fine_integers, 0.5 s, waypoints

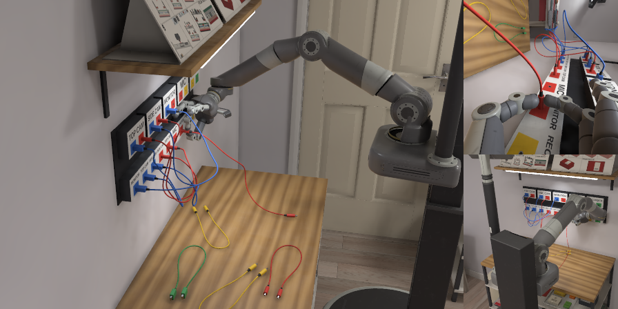R 778 230 1099, 8 94 -33, -2 33 94, 7, tips 0 -15 157, 30 99 174, 0 15 161, -30 74 178. Base. Camera -7 1846 1852, 32 -85 -42, -93 -36 1
77848,23000,109866,430,24962,17706,738,0,-1546,15734,3034,9944,17433,0,1522,16073,-3034,7425,17820,0,0,0

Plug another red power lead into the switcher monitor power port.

77826,23039,109841,438,24957,17699,2487,0,-2451,15733,3034,12250,15906,0,2272,15972,-3034,11579,16352,6,0,0
